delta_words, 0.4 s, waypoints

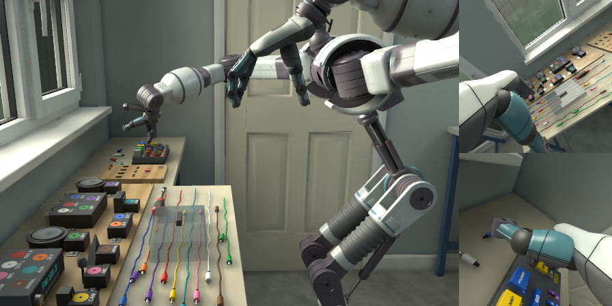R -346 441 1876, -1 100 3, -8 -3 100, 0, tips 116 60 78, 26 80 137, 9 54 93. L 86 117 922, 0 100 0, 100 0 -1, 119, tips 22 14 152, 30 -130 154, 6 -130 154. Base. Camera 487, 0 25 97, 100 0 0

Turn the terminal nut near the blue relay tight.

R left 4 down 2 away 12 ccw 19 open 1t500500500i501496498m500500500 L left 1 down 2 tipaway 0 B500500500
